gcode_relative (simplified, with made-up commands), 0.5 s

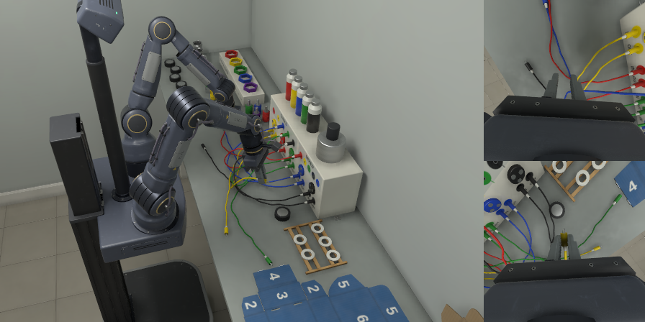R 441 -141 181, 20 -16 -97, -61 -79 1, 13. L 427 253 127, 12 23 -97, 89 -45 0, 23. Base. Camera 19 -1293 1301, 22 73 -65, 96 -29 0

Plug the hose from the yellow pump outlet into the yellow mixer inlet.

T1 G91 G1 X75.3 Y47.2 Z-1.8 A-0.1 B-0.4 C19.8 S0.0
T2 G91 G1 X-60.3 Y34.0 Z-38.8 A0.2 B0.5 C20.5 S23.5
